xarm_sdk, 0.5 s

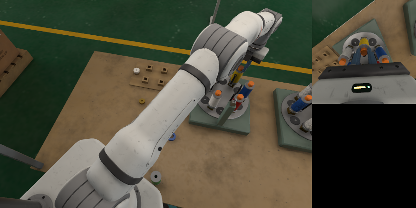R 791 -76 975, 0 0 -100, -3 -100 0, 20. Base. Camera 118 -116 1605, 40 31 -86, 60 -80 -1
arm.set_servo_cartesian([790.8, -75.6, 974.9, 179.8, 0.1, -1.6])
arm.set_gripper_position(158)
base.move(0.0, 0.0, 0.0)

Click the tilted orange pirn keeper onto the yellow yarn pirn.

arm.set_servo_cartesian([790.2, -75.5, 968.7, 179.8, 0.1, -2.1])
arm.set_gripper_position(282)
base.move(0.1, 0.0, 0.0)
